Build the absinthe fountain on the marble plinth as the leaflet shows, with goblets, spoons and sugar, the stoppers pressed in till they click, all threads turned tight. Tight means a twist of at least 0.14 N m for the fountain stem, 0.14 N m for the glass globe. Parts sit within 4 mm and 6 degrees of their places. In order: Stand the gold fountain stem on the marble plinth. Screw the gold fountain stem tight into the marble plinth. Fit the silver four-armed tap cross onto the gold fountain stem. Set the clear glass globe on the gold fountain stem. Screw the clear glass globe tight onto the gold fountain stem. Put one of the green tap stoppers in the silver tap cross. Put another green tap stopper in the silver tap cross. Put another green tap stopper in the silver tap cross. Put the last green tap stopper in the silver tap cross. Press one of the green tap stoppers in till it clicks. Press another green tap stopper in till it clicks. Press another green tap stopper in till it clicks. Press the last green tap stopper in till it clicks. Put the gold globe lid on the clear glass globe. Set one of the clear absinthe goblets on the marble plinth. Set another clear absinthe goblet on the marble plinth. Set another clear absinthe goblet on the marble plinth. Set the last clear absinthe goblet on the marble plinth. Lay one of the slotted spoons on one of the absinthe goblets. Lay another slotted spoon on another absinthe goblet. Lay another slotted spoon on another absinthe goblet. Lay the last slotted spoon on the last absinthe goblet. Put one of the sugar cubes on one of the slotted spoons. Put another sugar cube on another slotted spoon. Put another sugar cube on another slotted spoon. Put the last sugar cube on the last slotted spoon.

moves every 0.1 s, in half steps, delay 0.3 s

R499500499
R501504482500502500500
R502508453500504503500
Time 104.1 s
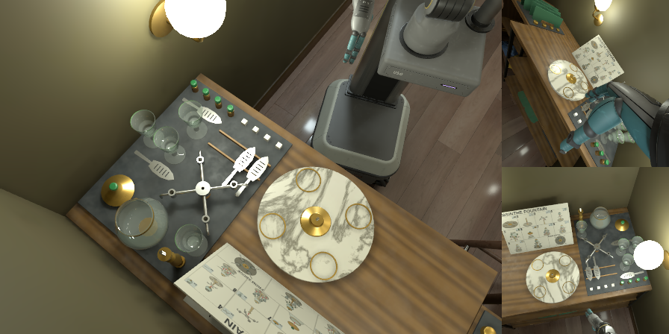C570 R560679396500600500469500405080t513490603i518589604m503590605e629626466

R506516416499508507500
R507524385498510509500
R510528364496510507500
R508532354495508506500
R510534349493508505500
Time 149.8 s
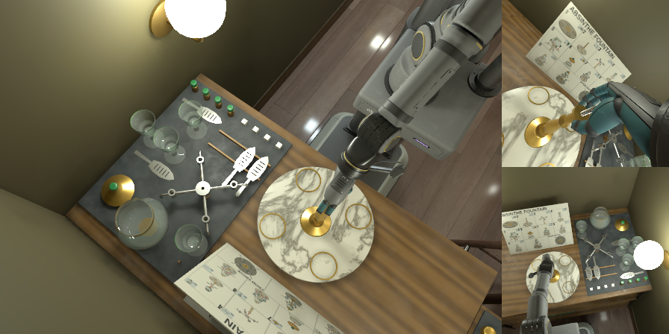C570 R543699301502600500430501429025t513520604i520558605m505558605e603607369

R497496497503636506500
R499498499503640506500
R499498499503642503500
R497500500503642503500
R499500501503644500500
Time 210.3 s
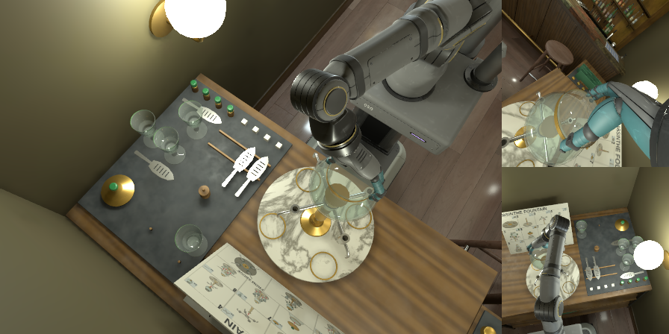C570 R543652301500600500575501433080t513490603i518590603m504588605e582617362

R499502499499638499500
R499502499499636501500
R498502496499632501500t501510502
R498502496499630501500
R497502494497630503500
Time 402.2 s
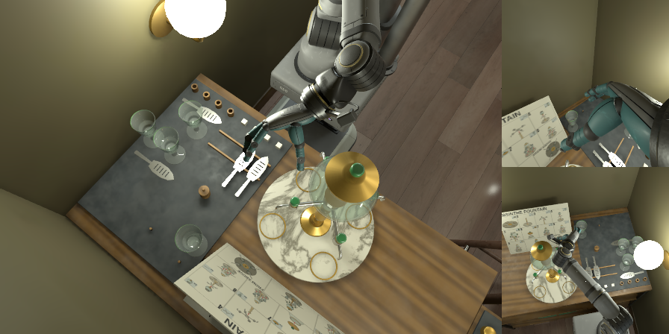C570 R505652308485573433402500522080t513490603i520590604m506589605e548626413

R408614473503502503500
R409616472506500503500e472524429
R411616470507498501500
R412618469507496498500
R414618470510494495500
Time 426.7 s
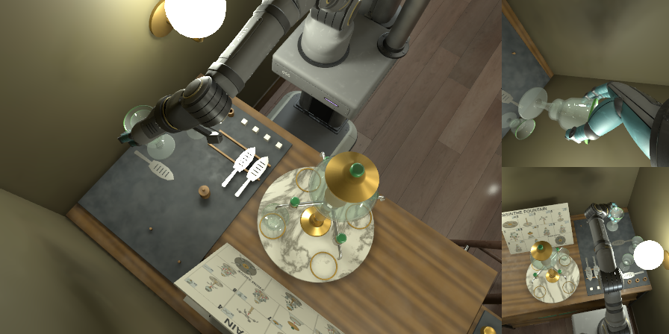C570 R443662331466577554418503443054t513505605i520571606m506572605e526619385

B500552500
B500559500
Rt500522498i500493499 B501563500
B501566500
B500567500
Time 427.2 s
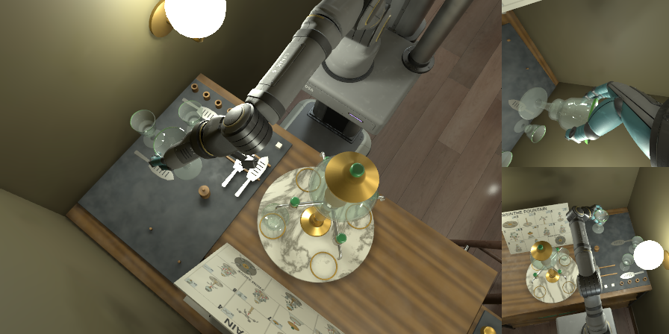C570 R461661317465577554418503443054t513505605i520571606m506572605e542619373

B500567500
B500565500
B500560500
B500554500
B500547500
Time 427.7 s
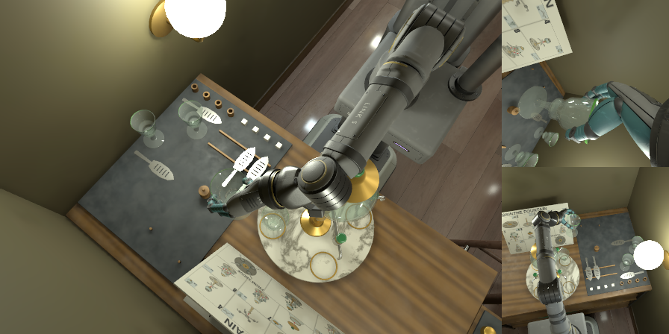C570 R490661295465577554418503443054t513505605i520571605m506572605e570619351

B500539500
B500529500
B500519500
B500508500
hold
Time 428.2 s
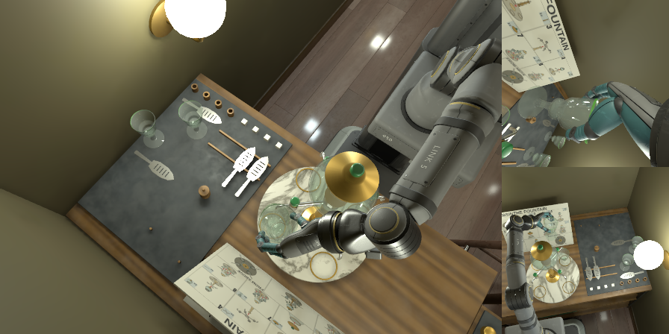C570 R511661279465577554418503443054t513505605i520571605m506572605e592619334

hold
hold
hold
hold
hold
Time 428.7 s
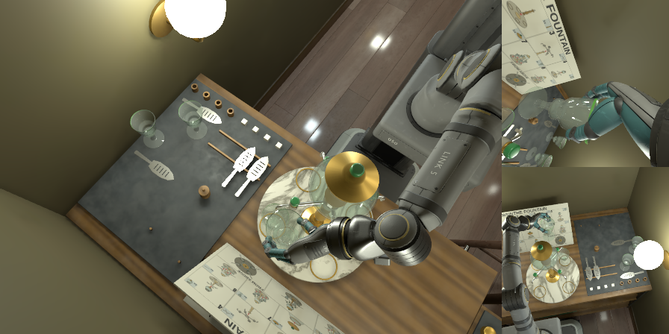C570 R513661277465577554418503443054t513505605i520571605m506572605e596619331

R512508481499498499500
R525522461497496500500
R541546440496496502500
R552566431
R560586431497502503500
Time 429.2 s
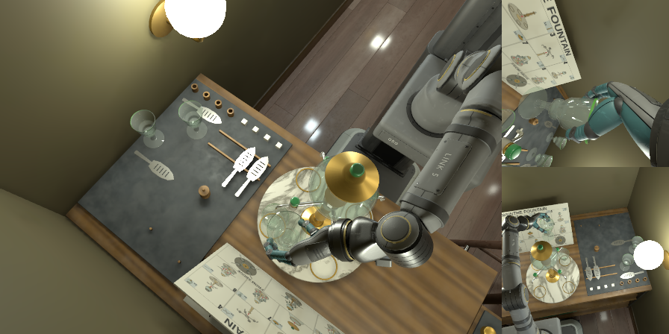C570 R514662276465577554418503443054t513505605i520571605m506572605e596619331

R563598433496504504500
R564606442497508506500t501523498i499493500m499486497
R565612449500510506500
R566614457503512506500
R567616461503514506500
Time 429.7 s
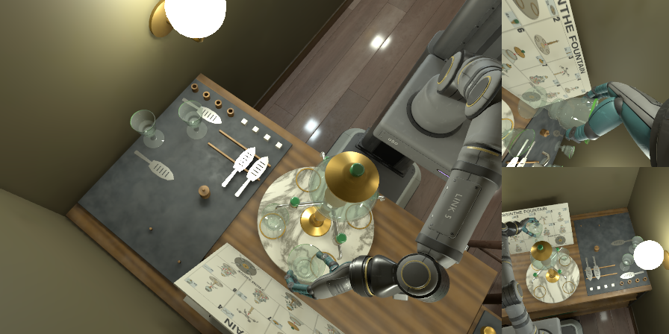C570 R524677262464577552418500443054t513505605i520571605m506572605e599624323

R569614468505516507500
R570616474506516505500
R571612478507516507500
R569608484507516504500
R560590490507516504500
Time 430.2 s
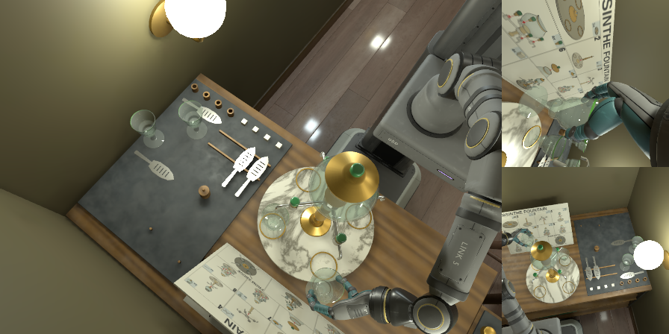C570 R538700253466575557413497451054t514505605i520571606m505572605e603637312

R547570496506512503500
R528542499504508501500t499522498
R516522501
hold
hold
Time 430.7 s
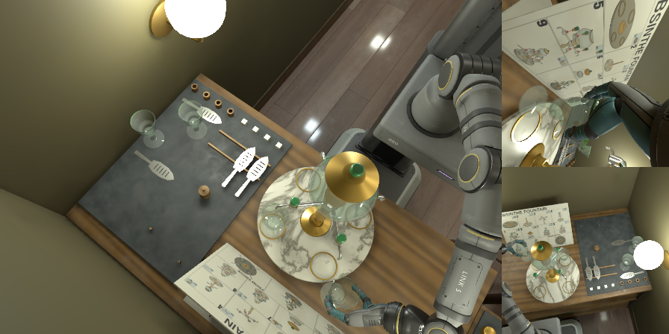C570 R550719251470571564408497460054t515505605i520571606m505572605e607654303

hold
hold
hold
Rt498522498
hold
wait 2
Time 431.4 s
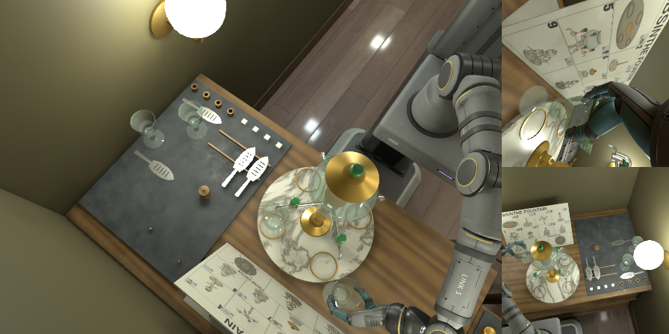C570 R552721251470570565408497461054t514505605i520571606m505572605e608657302

R497498503
R496498507
R491500516503500497500
R486502528503500494500
R481504542504500490500
R476506554505500488500
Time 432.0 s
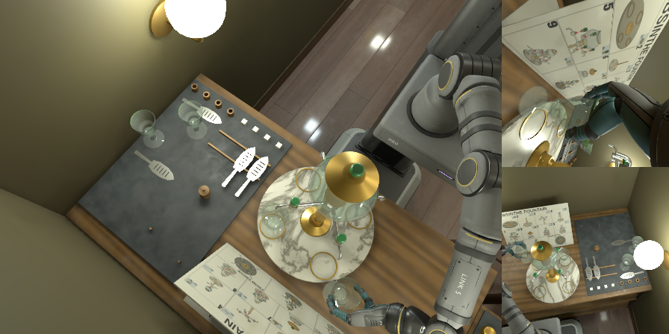C570 R552721251470570565408497461054t514505605i520571606m505572605e608656302

R473506559506500487500
R472508561506500487500
R474506555506500487500
R477504546505500488500
R485502532
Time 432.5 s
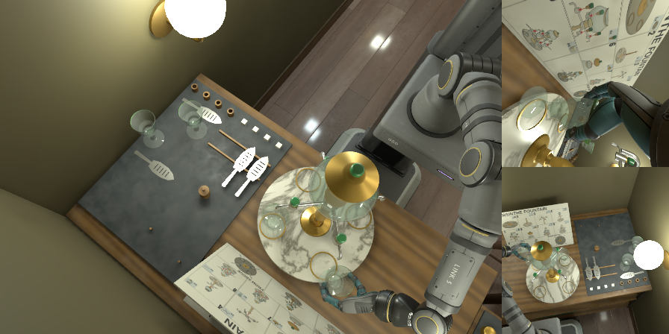C570 R548723259475570567408504461054t514505605i520571606m505572605e606649305

R490502520
R495506509
R496510504
R496510502
R493506499
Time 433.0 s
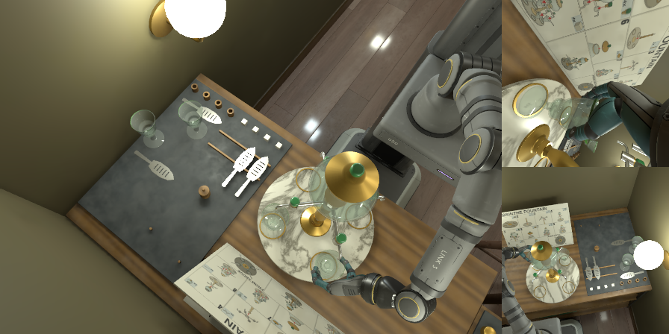C570 R544724267479569569409511461054t513505605i520571606m505572605e603644308

R497504500497500506500
R503502503495500512500e506498500
R510502507494500516500
R515502508494500516500
R515504508494500513500
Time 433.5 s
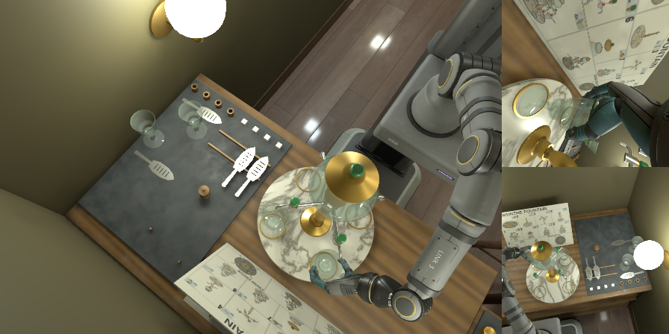C570 R543726268479569569408511461054t514505605i520571606m505572605e603645307

R513504506495500512500
hold
hold
R501500501
hold
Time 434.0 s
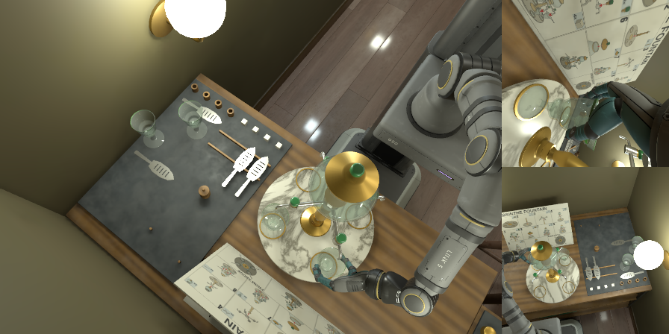C570 R546727269473570566408501461054t513505605i520571606m505572605e606644307

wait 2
Rt499511500i500496500m500493499
Rt501500500i500499500m500499500
Rt500499500i500501500m500501500
Rt500499500i500502500m500502500
Rt499499500i500503500m500502500
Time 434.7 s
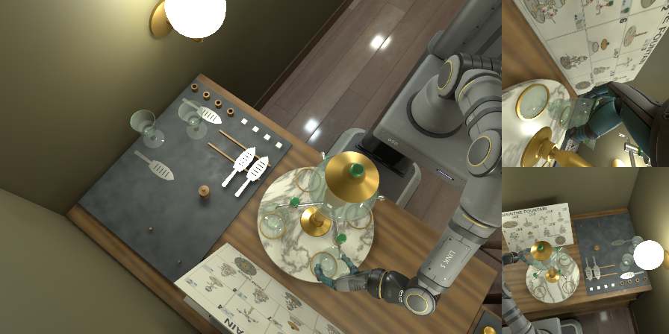C570 R546727269471569566408498461055t513504605i520571606m505573605e607644307

Rt499498500i500503500m500503500
R499500501t499491499i500510500m500510500
Rt499488498i500513499m500512500
Rt499492499
Rm500505500
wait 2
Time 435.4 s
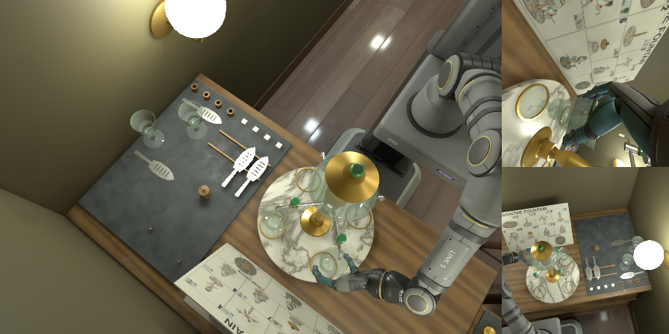C570 R546727269471569566408498461075t513495604i520583606m506583605e607644307

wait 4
R509482481
R518462459
R524436435497504500500
R521414430494508497500t500499500i500501500m500501500
R495400452486518495500t500498500i500502500m500502500
